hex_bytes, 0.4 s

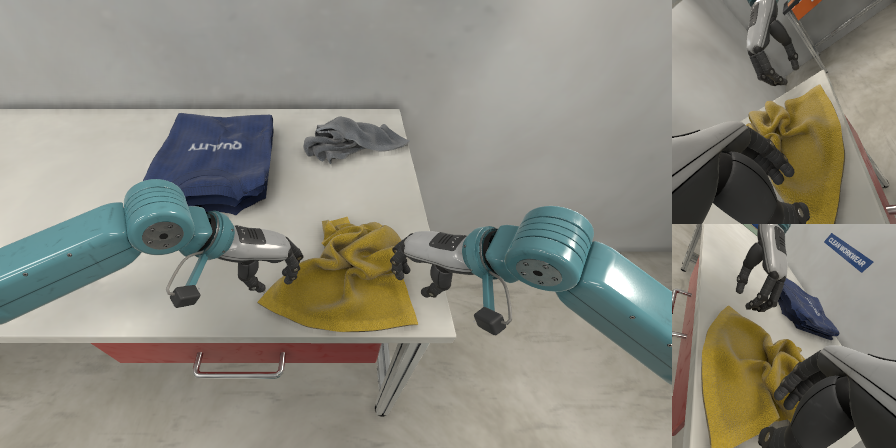R 128 456 276, -5 100 6, -71 -7 70, 32, tips 15 23 124, 21 71 125, 4 70 126. L -105 470 285, 0 100 0, -90 0 -43, 32, tips 15 -24 124, 21 -70 126, 4 -72 125. Base. Head 0 49. Camera 1340, 0 75 66, 100 0 0

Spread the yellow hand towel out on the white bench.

8A07DD92D863810771A9F8008008008008008008008008008147FA9107FE801906A7A8008008008007F680180081D800800800800800800
